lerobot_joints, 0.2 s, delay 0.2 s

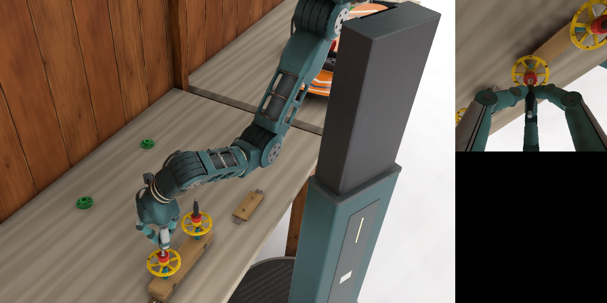R joints -104 32 84 -33 -92 -130, 14 497 988, 0 0 -100, -69 -72 0, 8, tips 0 -13 152, 10 6 152, -11 6 152. Torso joints 771. Base. Camera -664 793 1855, 63 -45 -63, -57 -82 1
{"j1.pos": -104.4, "j2.pos": 32.1, "j3.pos": 84.1, "j4.pos": -33.2, "j5.pos": -92.3, "j6.pos": -130.2, "grip.pos": 5, "thumb_x.pos": 0.0, "thumb_y.pos": -13.2, "thumb_z.pos": 152.0, "index_x.pos": 9.8, "index_y.pos": 5.7, "index_z.pos": 152.3, "middle_x.pos": -10.6, "middle_y.pos": 6.1, "middle_z.pos": 151.8, "t1.pos": 771.2, "forward.pos": 0.0, "left.pos": 0.0, "turn_left.pos": 0.0}

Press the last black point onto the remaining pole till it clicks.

{"j1.pos": -104.4, "j2.pos": 31.4, "j3.pos": 82.4, "j4.pos": -33.2, "j5.pos": -90.2, "j6.pos": -128.8, "grip.pos": 16, "thumb_x.pos": 0.0, "thumb_y.pos": 12.3, "thumb_z.pos": 136.5, "index_x.pos": -22.1, "index_y.pos": -12.3, "index_z.pos": 126.3, "middle_x.pos": 19.9, "middle_y.pos": -11.4, "middle_z.pos": 127.3, "t1.pos": 771.2, "forward.pos": -0.1, "left.pos": 0.0, "turn_left.pos": 0.0}
